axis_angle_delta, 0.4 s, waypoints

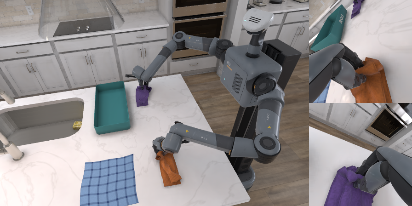R 598 -391 26, 1 0 -100, -42 -91 0, 6, tips 15 29 124, 24 50 125, 6 52 126, -13 49 121. L 588 217 28, 1 1 -100, -32 95 0, 8, tips 16 -36 123, 25 -61 124, 6 -60 126, -13 -55 122. Base. Camera 714 810 899, -12 -74 -66, -98 20 -5

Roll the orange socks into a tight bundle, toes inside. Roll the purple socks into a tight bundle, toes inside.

right position: 0.3 0.5 2.6; rotation: 0.92 -0.40 0.05 11.3; gripper: 0.0; thumb: 0.6 3.9 -1.6; index: -0.2 -2.1 -1.0; middle: 0.0 -1.5 -0.8; ring: 0.0 -0.1 -0.1
left position: -0.2 0.5 2.2; rotation: 0.94 0.34 -0.01 11.6; gripper: 0.0; thumb: 0.6 -3.0 -1.5; index: -0.1 1.6 -0.7; middle: 0.0 1.4 -0.6; ring: 0.0 0.1 -0.1
base: 0.0 0.0 0.0
